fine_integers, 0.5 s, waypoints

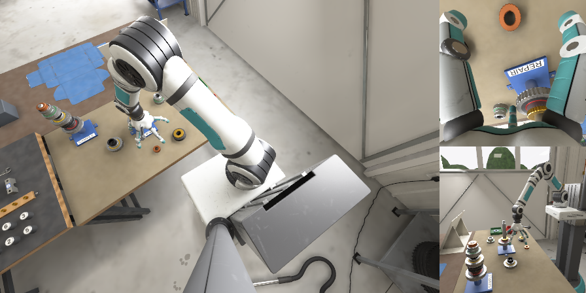R 542 256 875, 5 2 -100, 95 31 5, 158, tips 0 -104 138, 99 -32 138, 61 84 138, -61 84 138, -99 -32 138. Base. Camera -9 158 1644, 32 -21 -92, -53 -85 0
54247,25592,87488,18222,25195,646,15810,0,-10450,13795,9897,-3198,13796,6087,8393,13826,-6079,8419,13791,-9874,-3227,13788,0,0,0

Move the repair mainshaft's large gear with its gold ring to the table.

56885,26531,87106,18202,25190,735,15810,0,-10405,13748,9913,-3193,13790,6100,8428,13805,-6084,8442,13781,-9909,-3250,13765,2,5,0
